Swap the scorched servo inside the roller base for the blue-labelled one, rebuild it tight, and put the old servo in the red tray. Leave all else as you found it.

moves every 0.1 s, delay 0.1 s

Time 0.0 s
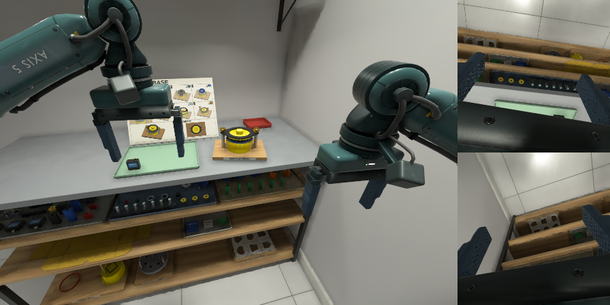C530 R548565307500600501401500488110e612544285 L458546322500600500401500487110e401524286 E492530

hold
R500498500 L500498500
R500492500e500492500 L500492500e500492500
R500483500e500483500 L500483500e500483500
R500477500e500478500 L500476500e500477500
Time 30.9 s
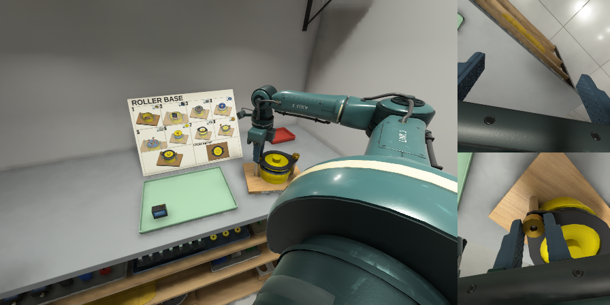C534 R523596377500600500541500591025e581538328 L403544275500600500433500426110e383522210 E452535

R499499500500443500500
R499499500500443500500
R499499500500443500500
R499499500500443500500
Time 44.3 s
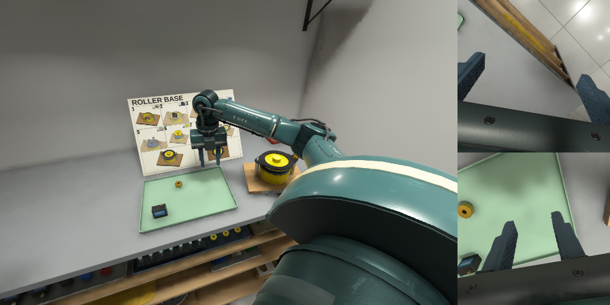C534 R486596371500600500600500498042e554557341 L403543275500600500433500426110e383522211 E452535

R551489506500551500500
R551490506500552500500
R551491506499552499500
R551492506499552499500
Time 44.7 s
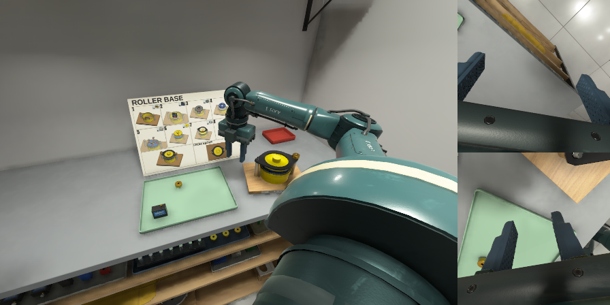C534 R508592373499600500570500429042e572548335 L403543275500600500433500426110e383522211 E452535

R551493507500551499500
R551493506500551500500
R551494506500551500500
R552495507500549499500
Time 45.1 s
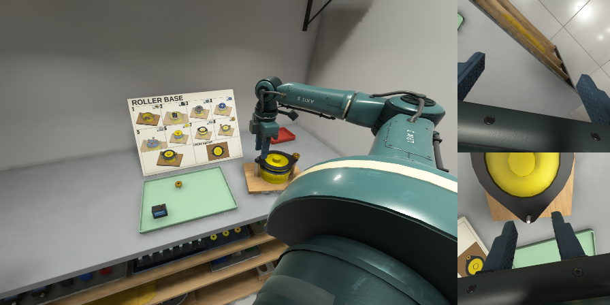C534 R528589376499600500511500401042e583537327 L403543275500600500433500426110e383522211 E452535

R551496506500546499500
R549498506500538500500
R547500506500530500500e511485482
R536503504500520499500
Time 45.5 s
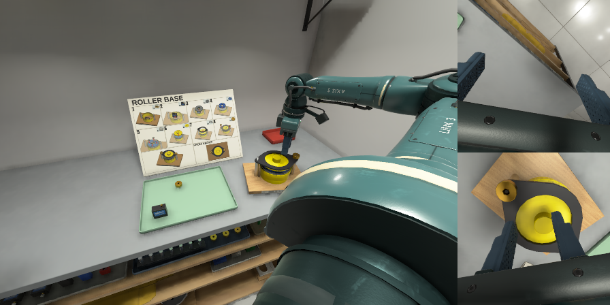C534 R550588378499600500450500413042e590525317 L403543275500600500433500426110e383522211 E452535

R523504503500512499500
R511504501
R503502500500501500500
R500500500
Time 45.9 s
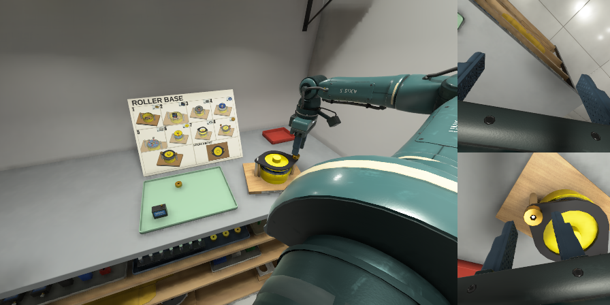C534 R558590379500600500437500422042e592522313 L403544275500600500433500426110e383522211 E452535

hold
hold
hold
R500510500500504500500
R500518500500508500500
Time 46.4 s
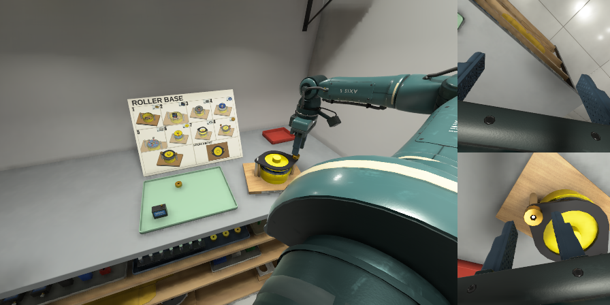C534 R558590379500600500437500422042e592522313 L403544275500600500433500426110e383522211 E452535

R500519500500509500500
R500514500500509500500
R500507500
hold
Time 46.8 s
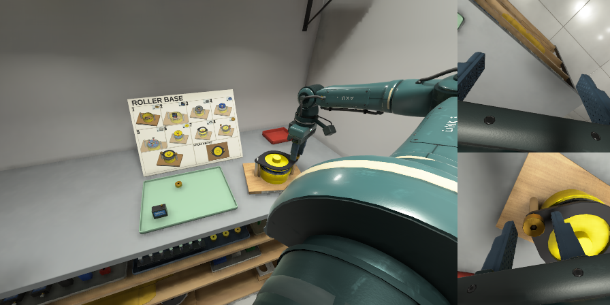C534 R558597379500600500427500431042e591523315 L403544275500600500433500426110e383522211 E452535

hold
R500500500500500500460
R500500500500500500460
R500500500500500500460
